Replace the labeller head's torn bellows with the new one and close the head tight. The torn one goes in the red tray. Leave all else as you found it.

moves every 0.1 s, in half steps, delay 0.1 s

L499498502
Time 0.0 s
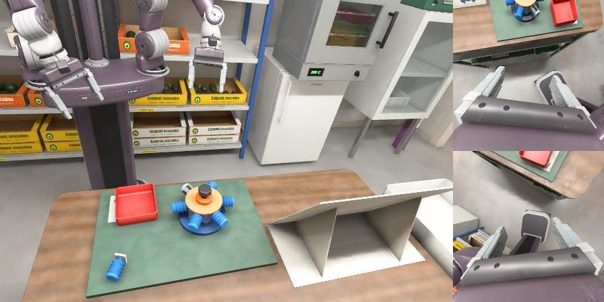C537 R408608429533594502440523423094e361508470 L493602468498588452401503510094e449507520

R499494502 L499494502
R499482502e499484502 L500484500e500484500
R497468500e501468498 L500468500e501468498
R498456499e500458500 L497454500e500458500
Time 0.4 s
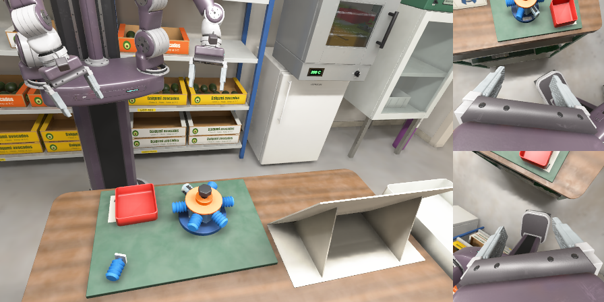C537 R408604429533594502440523423094e361504471 L493598468498588452401503510094e448504520

R499446502e495456506 L497446500e493456502
R499450502e496456505 L499450502e496456502
R499454502e500458500 L499454502e500458500
R500458500e501458498 L500458500e500458500
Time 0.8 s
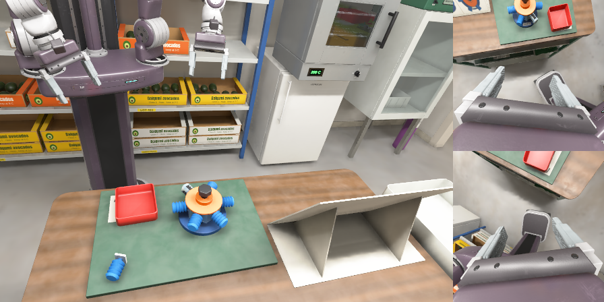C537 R408594430533594502440523423094e360495472 L493588468498588452401503510094e447495521

R500458500e500458500 L498458499e500458500
R500460500e501458498 L498460499e501458498
R499458502e501458498 L499458502e501458498
R497456500e500458500 L499456502e500458500
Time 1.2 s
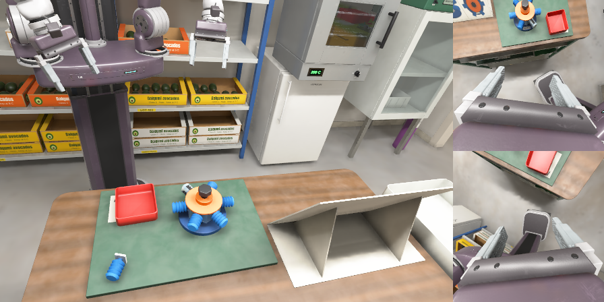C537 R408585430533594502440523423094e360486471 L493579468498588452401503510094e448486521

R497462500e502458497 L499460502e501458498
R499474502e506464492 L497474500e508464496
L500488500e508480496
R500498500
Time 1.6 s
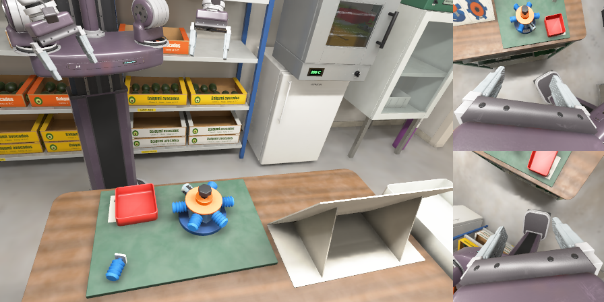C537 R408579430533594502440523423094e361479470 L493573468498588452401503510094e449479520

hold
hold
L497498500
hold
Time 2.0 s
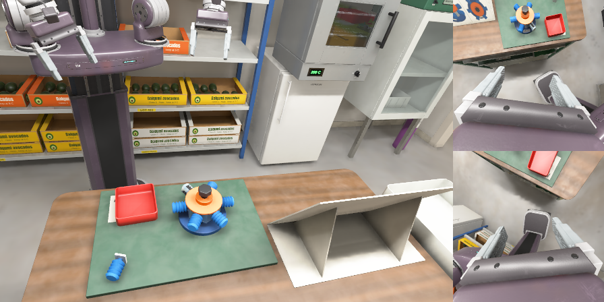C537 R408580429533594502440523423094e361479470 L493573468498588452401503510094e449479520

B503504499
B508511498
B514518496
B520525494
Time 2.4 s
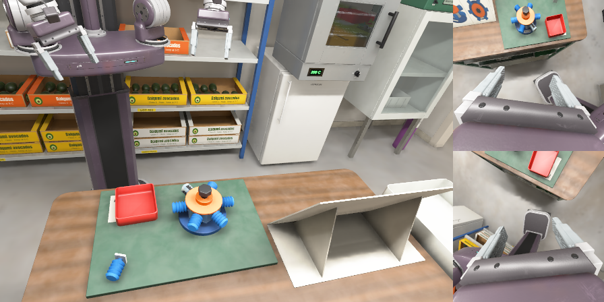C537 R412579429534594502440523424094e366479470 L497573467498588452401503511094e454479519

B525531493
B530537492
B534542491
B537546490
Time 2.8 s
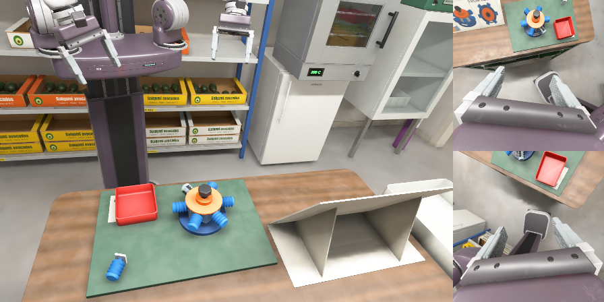C537 R430579426534594501438523425094e384479468 L516573462496588452401503513094e473479516

B540550489
B542553488
B544555488
B545555488
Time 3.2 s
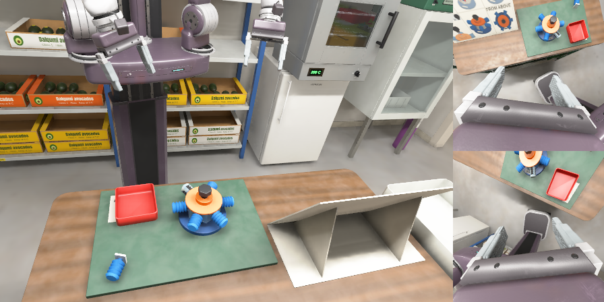C537 R456579422534594500435523427094e411479466 L543573455495588453401503516094e502479510

B545555488
B544555488
L497498500 B542553488
B540550489
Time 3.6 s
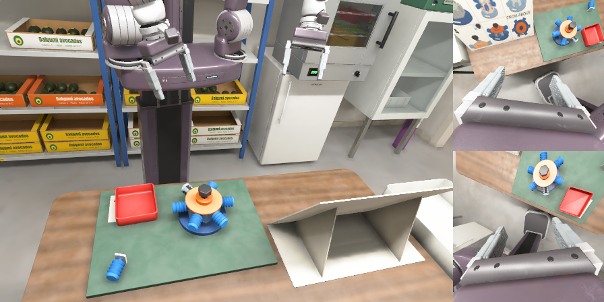C537 R483580416533594499433523430094e439479461 L571574445493588453402503520094e531479502

B536546490
B533542491
B529536491
B524530493
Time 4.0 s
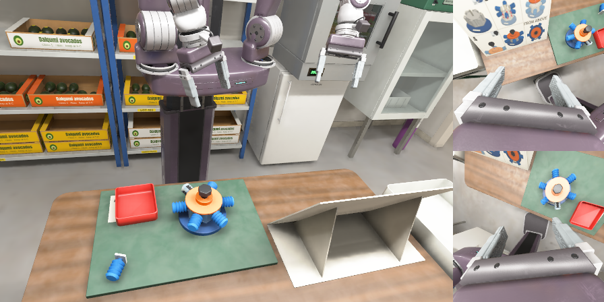C537 R503580411533594498431523432094e461479458 L592574438491588453403503523094e554479496

B519524495
B514518496
B509511497
hold
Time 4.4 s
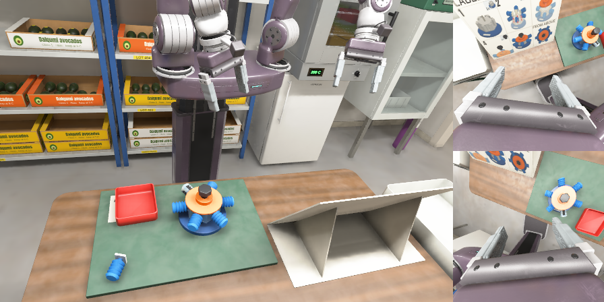C537 R512580409533594498430523433094e470479456 L601574434491588453403503524094e564479493

hold
hold
hold
hold
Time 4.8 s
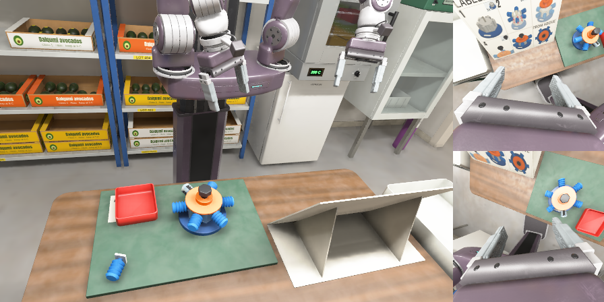C537 R511579409533594497430523433094e471479456 L600573435491588453403503524094e564479493

hold
R484508498499504502500 L486504492499522489466
R462518496496510505500 L463506482497548475500
R439530491494514505500 L441510472494570462500
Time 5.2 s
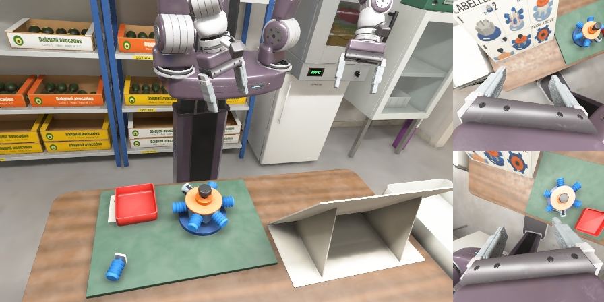C537 R508581408532595495427521435094e470479456 L598574433491588454409511540060e563479492

R423540489492518507500 L428514465494584455500
R411546487491522508500 L418520460495592454500
R410548486488524509500 L413522456498594453500
R407548487488524509500 L408526452500596454500
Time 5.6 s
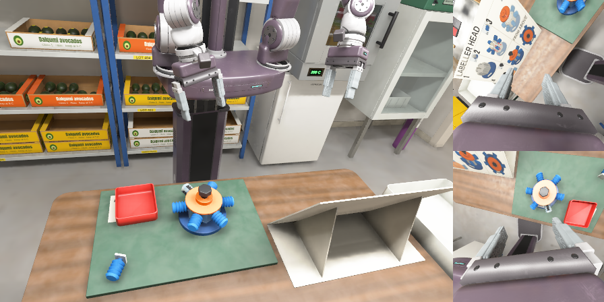C537 R491591405527595485418514445094e469481454 L582579424492590457459536584060e560479490

R407548487488524509500 L405526450500596457500
R407550487488524509500e487524475 L401528452502596458500
R407550487487524507500 L398528449502598461500
R407550489488524506500e474532468 L396530448504598462500
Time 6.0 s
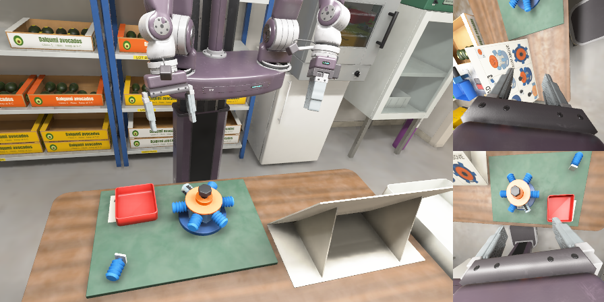C537 R472601402519594472409507459094e466487450 L562585414493593464535536587060e558482480

R409548491488524506500e466530462 L397532451505598464500
R415546490488522506500 L398534452506600466500
R423540492488518506500e466536482 L403536453508600470500
R442526493492514504500 L409536458508602473500
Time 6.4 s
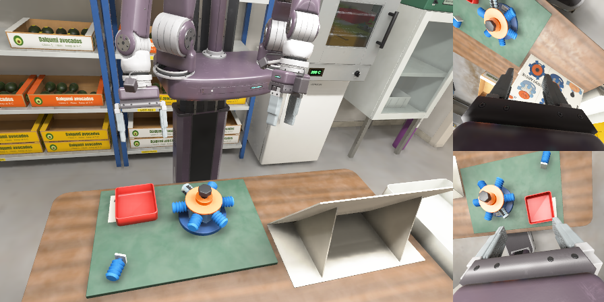C537 R454611399512592462404502474094e459494443 L541593403495596474591515540060e550488465

R462518496495510504500 L414538461509602475500
R482508497496506502500 L420540464508602476500
L426540466509602479500
L432538468509604482500
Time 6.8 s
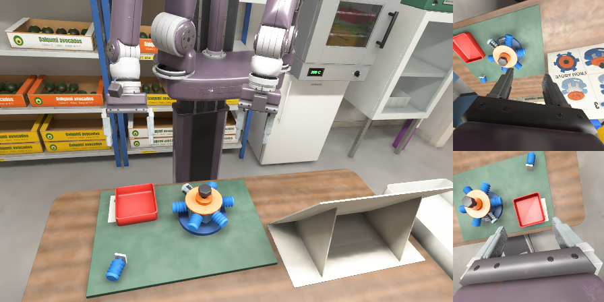C537 R449613398509591459402500478094e456497442 L524601394497599484594497467060e539497451

L438536473509604484500
L445536476510604487500
L451536478509604489500
L459536481506604492500
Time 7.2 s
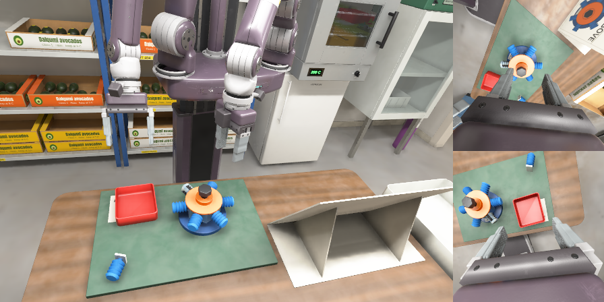C537 R449613398509591459402500478094e457497442 L512609388499600494544495410060e531509442

L464534485506604495500
L471532488505604496500
L477530490504604498500
L483528492501604498500
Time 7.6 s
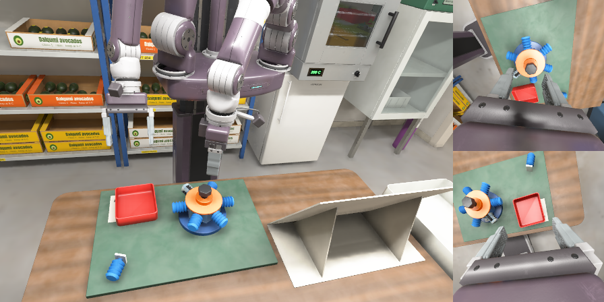C537 R449613398509591459402500478094e457497442 L505616385500600500469499405060e527519437

L486526495501604498500
L490524497500604500500
L491522498499604502500
L496520499497604500500
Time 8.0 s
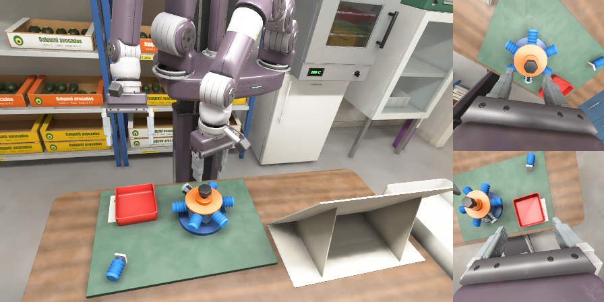C537 R449613398509591459402500478094e457497442 L502621383500600501411500454060e525524434

L499518502498602499500
L499512502500584500500
L500508500500560500500
L502504501499532502500
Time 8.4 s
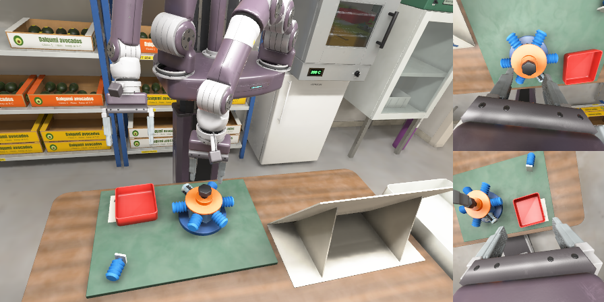C537 R449613398509591459402500478094e457497442 L501625383500600501401500513060e524527433

hold
L502498504
hold
hold
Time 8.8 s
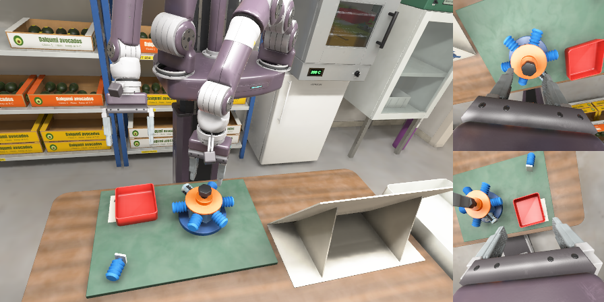C537 R449613398509591459402500478094e457497442 L502625383500600500402500518060e524527433

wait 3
R502496504 L502496504
hold
hold
R502498504
hold
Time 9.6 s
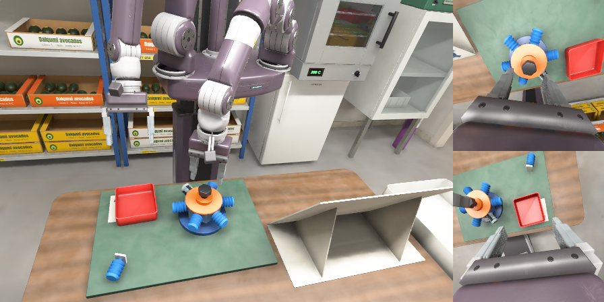C537 R449613398509591459402500478094e457496443 L502625383500600500402500518060e524526434

L500502503
L500518503
L500536503
L502544504
L502542501
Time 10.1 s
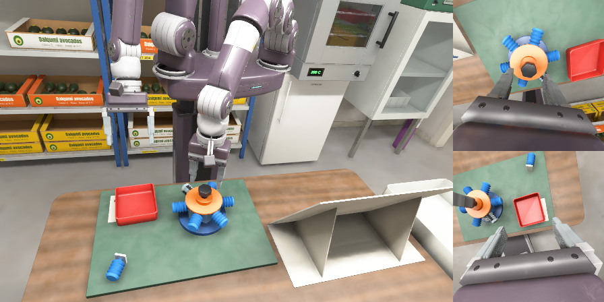C537 R449613398509591459402500478094e457496443 L501630383500600500402500518060e523531432

L502534501
L502526504
L500512503
hold
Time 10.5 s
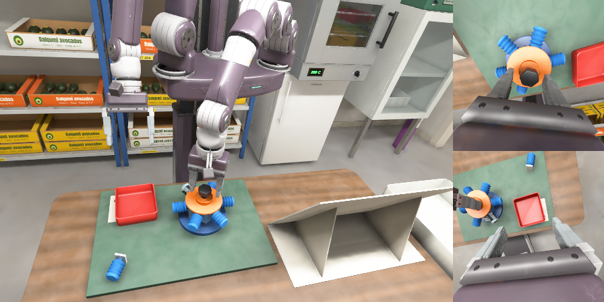C537 R449613398509591459402500478094e457496443 L502637383500600500402500518060e523535431

hold
L502498501500500500460
L502498501500500500460
L502498504500500500460
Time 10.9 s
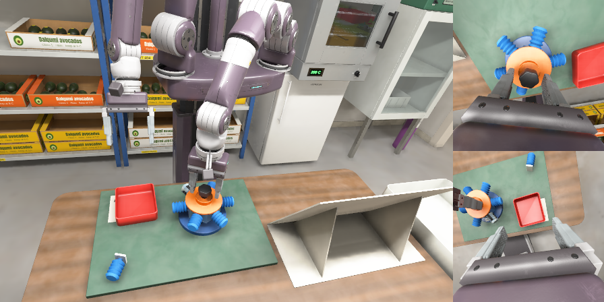C537 R449613398509591459402500478094e457496443 L501637383500600500402499518037e523535431

L503498502498500499490
L503498502498500499490
L503498502500500500490
hold
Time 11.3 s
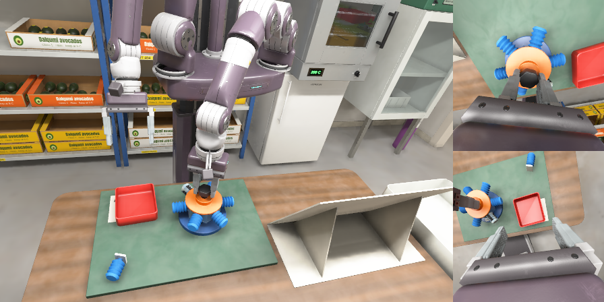C537 R449613398509591459402500478094e457496443 L501637383500600500402500518036e523535431

hold
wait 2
L503498502500454500500
L503498502500408500500
L503498502500388500500
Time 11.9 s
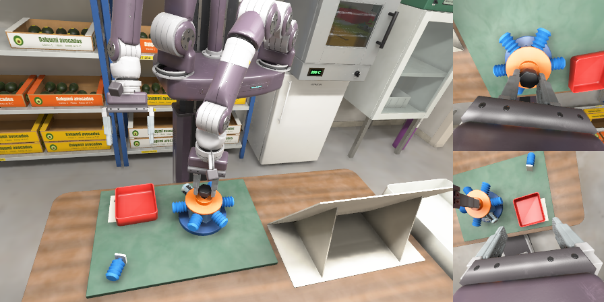C537 R449613398509591459402500478094e457496443 L501637383500600500401500486036e523535431

L505498504502388501500
L506498502502386501500
L506498502502386501500
L508498503500386500500
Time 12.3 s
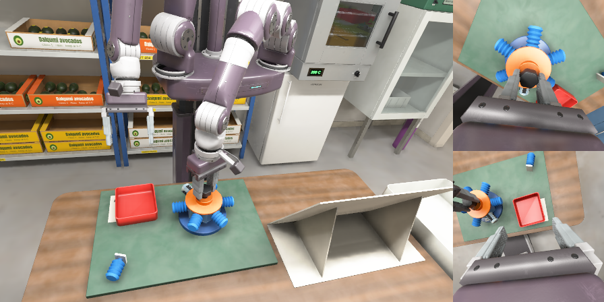C537 R449613398509591459402500478094e457496443 L501637383500600500443500418036e523535431

L508498503500386500500
L508498506500386500500
L507498508500386500500
L507498508502386501500
